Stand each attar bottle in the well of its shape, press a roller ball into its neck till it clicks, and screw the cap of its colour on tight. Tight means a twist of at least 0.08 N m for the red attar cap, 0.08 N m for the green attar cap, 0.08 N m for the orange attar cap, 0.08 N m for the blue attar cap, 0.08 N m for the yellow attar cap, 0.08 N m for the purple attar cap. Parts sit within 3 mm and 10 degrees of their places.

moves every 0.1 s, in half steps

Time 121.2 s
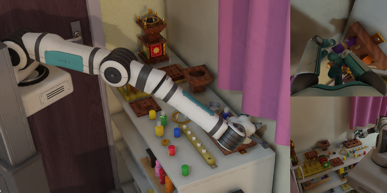C533 R570755581535548580407527525030t500474646i479507587m490486612r485521647l461487646e465674563

hold
Rt500510500r506492499
hold
Rt500508500
Rt500505500r504494499
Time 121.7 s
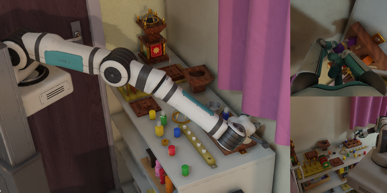C533 R570755581536548580407527525022t500481647i479507587m490486612r488517648l461487646e465674563

Rt500507499r506490498
Rt500510497
Rt500512495r507487495
Rt500514492r509484491
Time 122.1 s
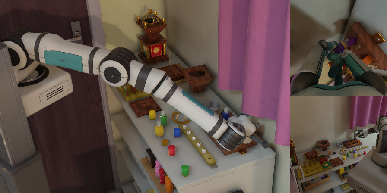C533 R570755581536548580407527525020t500483648i479507587m490486612r488517650l461487646e465674563

Rt500513490
hold
hold
hold
